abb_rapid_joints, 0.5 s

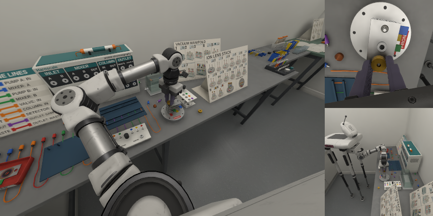R joints -34 102 76 110 74 98 -18, 655 -172 115, 0 0 -100, -86 -50 0, 24. Torso joints 612. Base. Camera 248 -21 505, 67 -18 -71, -26 -96 0
MoveAbsJ [-34.3,101.8,76.1,109.7,74.1,98.4,-18.3], vmax, fine, tool0;
g_MoveTo 23.8;
Set_torso [612.1];
Set_base [0.0,0.0,0.0];

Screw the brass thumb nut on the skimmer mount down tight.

MoveAbsJ [-34.1,101.6,76.2,109.6,74.3,98.8,47.7], vmax, fine, tool0;
g_MoveTo 0.0;
